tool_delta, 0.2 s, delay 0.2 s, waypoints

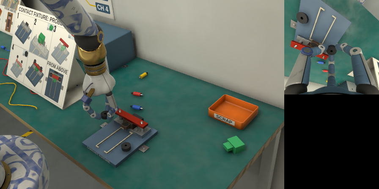R -172 575 754, -1 100 0, -72 0 69, 22, tips 0 -19 147, 17 9 146, -16 9 146. Base. Camera 651, -6 57 82, 99 11 0

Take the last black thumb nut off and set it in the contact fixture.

R521500515500500593485t500513494i486489492m512491494 B500500500
